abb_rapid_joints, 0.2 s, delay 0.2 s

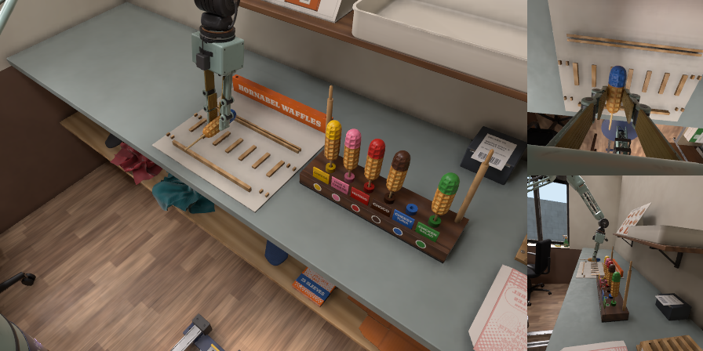R joints -10 52 88 2 51 10, 827 153 883, -20 0 -98, -3 -100 1, 37. Torso joints 154. Camera 252 -576 1622, 48 47 -74, 65 -76 -7
MoveAbsJ [-10.1,52.2,87.8,2.4,51.4,10.0], vmax, fine, tool0;
g_MoveTo 37.0;
Set_torso [154.5];

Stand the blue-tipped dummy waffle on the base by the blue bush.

MoveAbsJ [-4.9,44.4,101.1,-3.3,33.9,8.9], vmax, fine, tool0;
g_MoveTo 33.0;
